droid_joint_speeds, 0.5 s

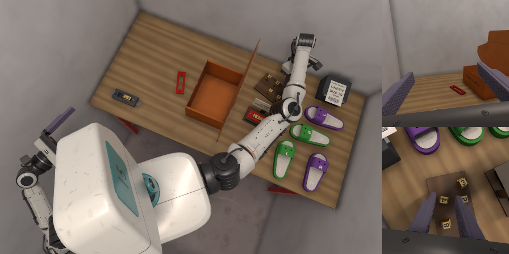R joints 60 68 -48 36 -121 103 134, 315 -724 911, -34 -4 -94, -14 99 1, 38. L joints -16 31 25 136 109 -59 139, 385 166 1122, 51 -86 0, -85 -51 13, 128. Torso joints 399. Base. Camera 54 -131 1940, 22 -8 -97, -33 -95 0

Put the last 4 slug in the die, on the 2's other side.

[0.01, -0.02, -0.02, -0.03, -0.01, -0.02, 0.00, 0.70, 0.00, 0.00, 0.00, 0.00, 0.00, 0.00, 0.00, 0.00, 0.001, 0.000, 0.000, 0.000]
